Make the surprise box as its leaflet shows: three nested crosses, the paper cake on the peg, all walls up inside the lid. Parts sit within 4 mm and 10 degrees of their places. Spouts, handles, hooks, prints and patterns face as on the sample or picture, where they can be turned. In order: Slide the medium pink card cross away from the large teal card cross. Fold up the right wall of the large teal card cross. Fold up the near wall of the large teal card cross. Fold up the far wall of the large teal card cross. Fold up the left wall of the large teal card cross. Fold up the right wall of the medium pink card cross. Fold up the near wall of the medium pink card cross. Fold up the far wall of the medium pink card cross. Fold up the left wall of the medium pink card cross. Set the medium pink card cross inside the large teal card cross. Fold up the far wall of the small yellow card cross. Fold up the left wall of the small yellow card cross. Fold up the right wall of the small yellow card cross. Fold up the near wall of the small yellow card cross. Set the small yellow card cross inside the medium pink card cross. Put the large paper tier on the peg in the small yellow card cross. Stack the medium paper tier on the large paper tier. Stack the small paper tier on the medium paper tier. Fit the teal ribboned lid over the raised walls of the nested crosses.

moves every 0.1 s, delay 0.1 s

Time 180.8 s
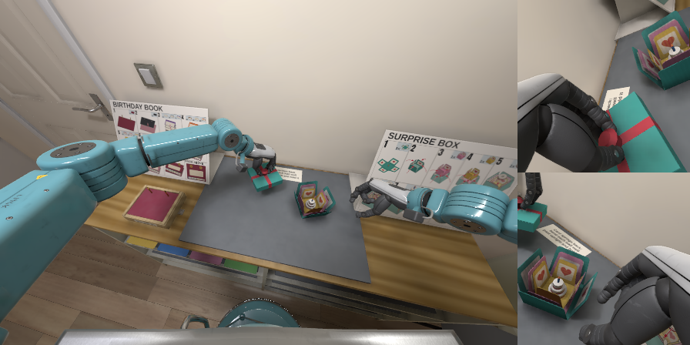C551 R570615311461592500498500600019t515523624i515570625m506544574e633544236 L505621350505600498412503453013t515469624i521440625m504442625e422561301 E500550

R499508500504514511500 L527494489499505497500
R499509500503514512500 L526494489499505497500
R499508501503514512500 L526494489498505497500
R499509502504514512500 L526495489498505497500e518499502
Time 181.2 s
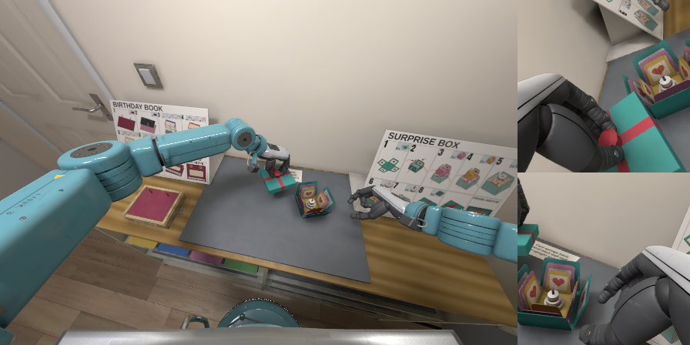C551 R569618312448584513518496598019t515523624i515570625m506544574e633545235 L516618346509599495409506460013t515469624i521440625m504442625e429562302 E500550

R498511503504514512500 L526495490499506497500e518499502
R497515503504514512500 L527494490499506497500
R495519504504514512500 L527494489498506496500
R494520505504514512500 L526494489498506496500
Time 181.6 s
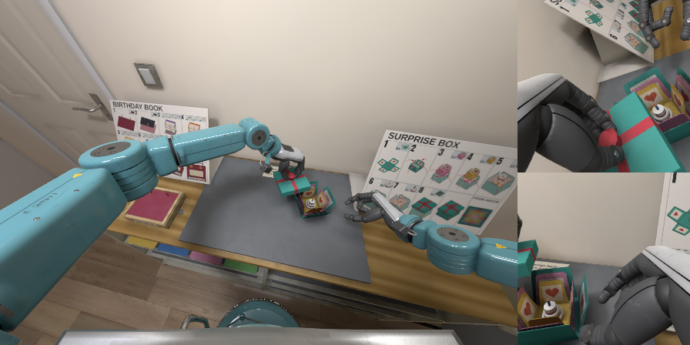C551 R567623313438573529538496592019t515523624i515570625m506544574e633549236 L528616341512599492406509467013t515469624i521440625m504442625e437562302 E500550

R494519505504512511500 L521496492499505497500
R494518505503511509500 L517497494499505497500
R494516505502509508500e492530495 L514499494
R494514504502508507500e491533486 L513501494499502499500
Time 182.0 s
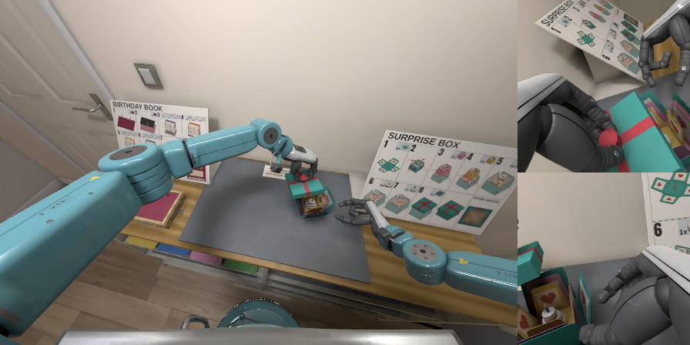C551 R565630316434562543553498585019t515523624i515570625m506544574e630559240 L536614337516598489404513474013t515469624i521440625m504442625e444563301 E500550

R499511501502507505500e492526484 L510501496
Re495513491 L506501498
hold
R500501500
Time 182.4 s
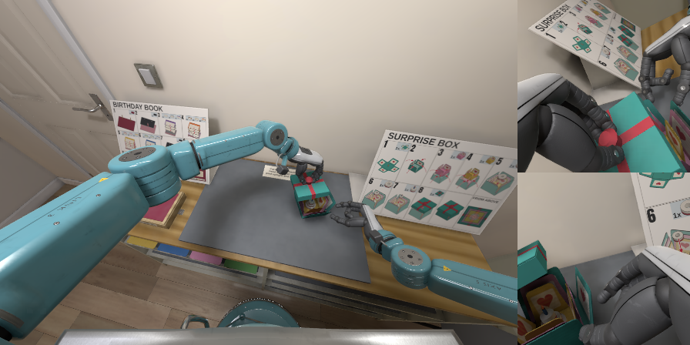C551 R564634317434557549559500580019t515523624i515570625m506544574e627570235 L540615336516598488404513475013t515469624i521440625m504442625e448564301 E500550

hold
hold
R497501502 L499506499500500499500
R494502504 L498513499499499498500
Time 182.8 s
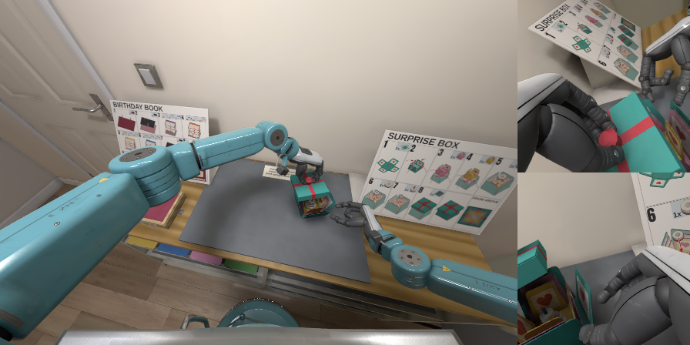C551 R564634317434557549559500580019t515523624i515570625m506544574e627570235 L540615336516598488404513475013t515469624i521440625m504442625e448564301 E500550

R493502504e496510499 L498515500498499498500
R495502503e496509498 L500511500499499499500
R495502503e496509498 L506506495
R495502504e495509499 L512503490
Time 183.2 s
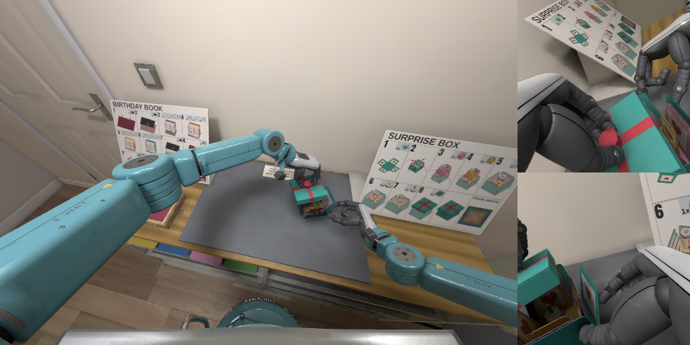C551 R561635319434557549559500580019t515523624i515570625m506544574e626573235 L540620336519597487405515474013t515469624i521440625m504442625e447568300 E500550

R493503505e494511500 L515501488
R491503506e493512501 L515499488
R491503507e492513501 L513500490i500509497
R491503507e492512501 L510500493
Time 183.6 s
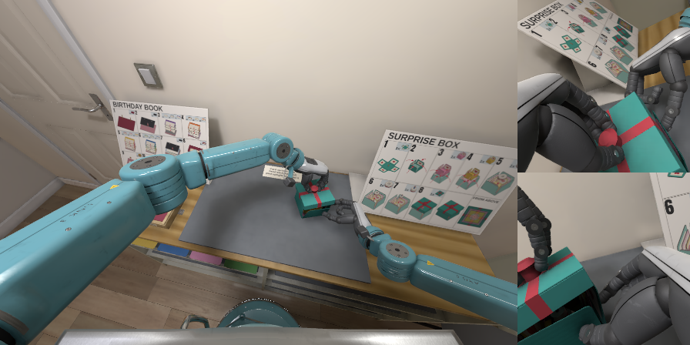C551 R558636321434557549559500580019t515523624i515570625m506544574e623577235 L545620331518597487405514474013t515469624i521440625m504442625e450568299 E500550

R494502504e495508501 L507502495503500504500
Re498503500 L505504496506500508500
R502500499 L503506498508500510500
R505498496 L500508501508500510500
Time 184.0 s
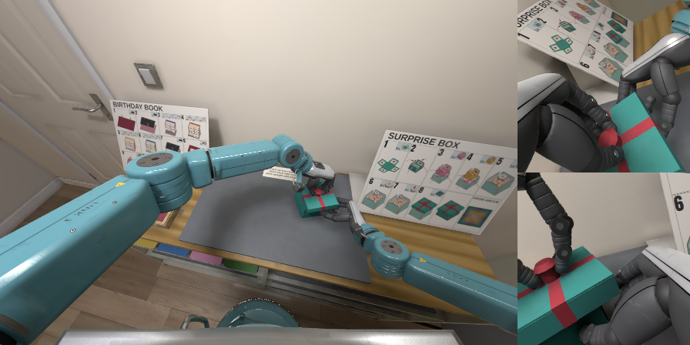C551 R556637323434557549559500580019t515523624i515570625m506544574e621581235 L548622329511599492404509474013t515469624i521440625m504442625e454566299 E500550

R508497494e504495491 L498508502505500507500
R511496492e505494488 L497507502
R515495489e507489486 L497505501500500501500
R519493487e509484484
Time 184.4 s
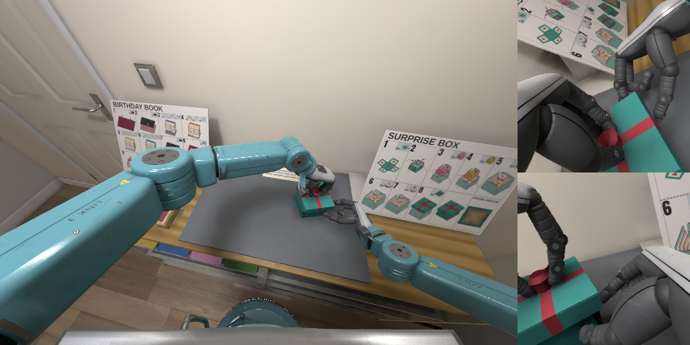C551 R560635320434557549559500580019t515523624i515570625m506544574e623579232 L547625330503600498403503475013t515469624i521440625m504442625e457564299 E500550

R520492486e509482483 L500502500
R518493486e508483485 L500503500
R511495491e505489491 L500503500
hold
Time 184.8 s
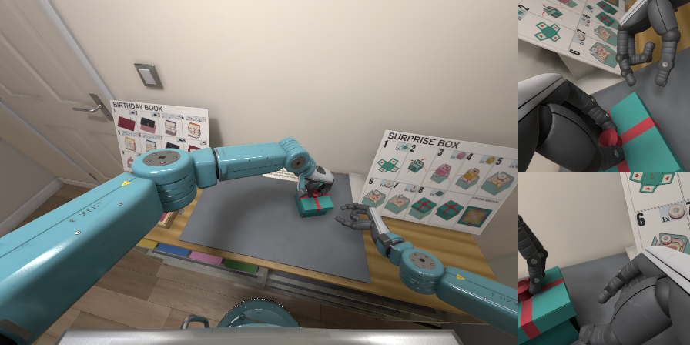C551 R568632314434558549559500580019t515523624i515570625m506544574e627572225 L547626330503600498403502475013t515469624i521440625m504442625e457564299 E500550

L500501500t501488497i499511497
Lt501487496i499512496
Lt501485496i499513496m500504499
hold
L499501501t502485496
L498501502m500504498
hold
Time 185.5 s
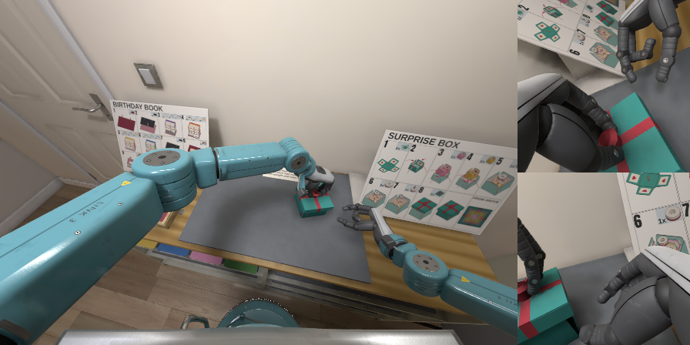C551 R568632314434557549559500580019t515523624i515570625m506544574e627570224 L547626330503600498403502475012t515469624i521440626m504442625e457564299 E500550

hold
hold
R503495499 L500500500t501492498i499507498m500502499
R505489497e505488498 Lt500499500i500501500m500501500
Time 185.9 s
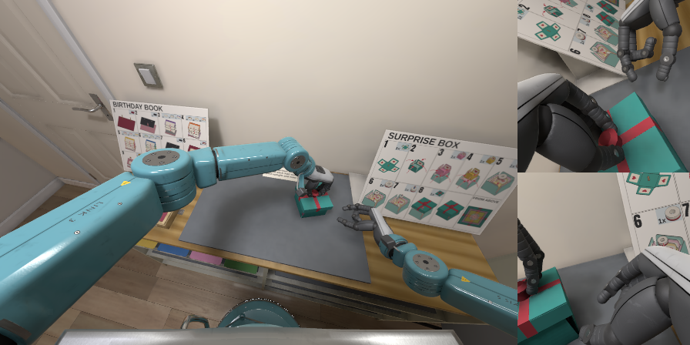C551 R568632314434557549559500580019t515523624i515570625m506544574e627570224 L546626330503600498403502475012t515469624i521440626m504443625e457564299 E500550

R505486496e506485497 L500499500t500501500i500499500m500499500
R504486496e505485498 Lt500502500i500499500m500498500
R505486497e505484500 L500498500t500502500i500498500m500497500
R505487497e506483501 L500497500t500502500i500497500m500497500
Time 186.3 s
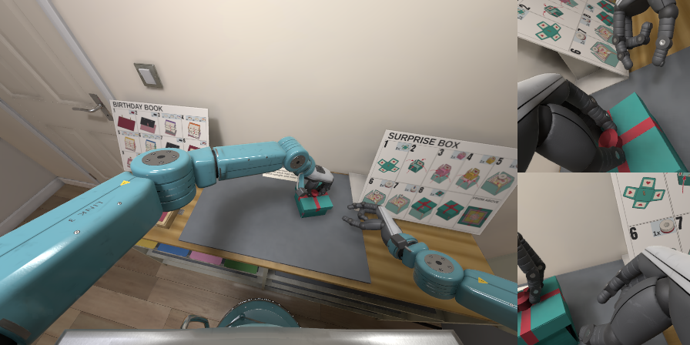C551 R570627312434557549559500580019t515523624i515570625m506544574e629565224 L546626330503600498403502475017t515471624i521438626m504441625e457564299 E500550

R505487496e505482503 L500493500t500508500i500491499m500490500
R504487497e505482502 L500487500t500511500i500488499m500486500
R502492498e503488502 L500478500e496484505
L500472498t500504500
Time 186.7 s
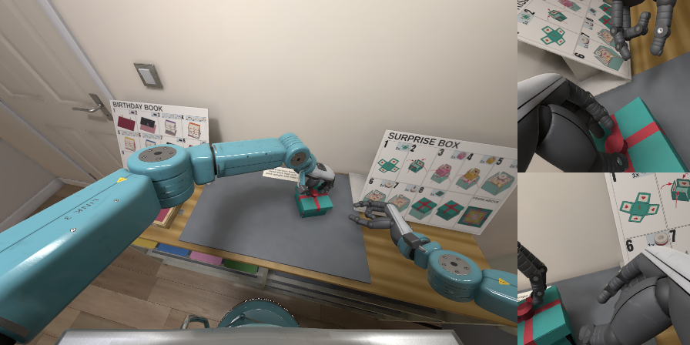C551 R572621311434558549559500580019t515523624i515570625m506544574e632556225 L546620330503600498403502475039t515481624i521427625m504427625e455561300 E500550

L500469493t501500500
L500469487
L500473486t500499500
L499480488
